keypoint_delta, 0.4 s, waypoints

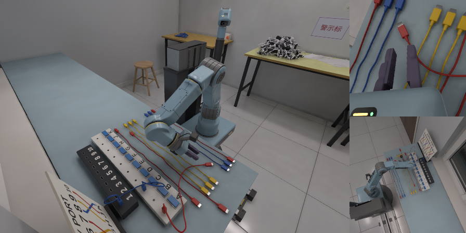R 89 500 403, 78 60 -17, -21 0 -98, 19. Base. Camera 555, 1 60 80, 100 -2 0

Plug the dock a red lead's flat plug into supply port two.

R514516458492500556514500555
